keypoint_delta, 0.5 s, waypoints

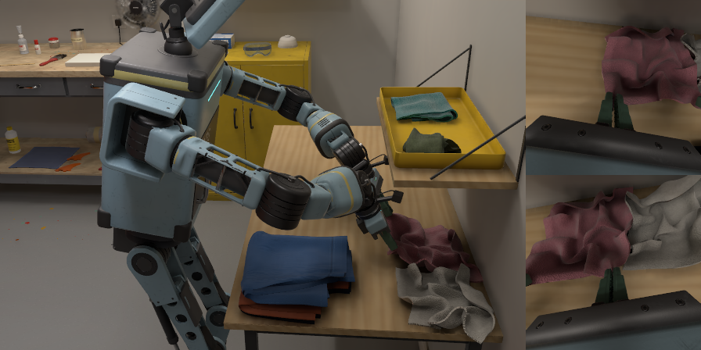R 312 844 1255, 52 85 1, 1 1 -100, 3. L 336 844 1430, 54 82 -18, -31 0 -95, 6. Base. Camera 1717, -2 45 89, 100 4 0

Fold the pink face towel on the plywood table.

R450443497507494508511494517 L452439529496502498498502507
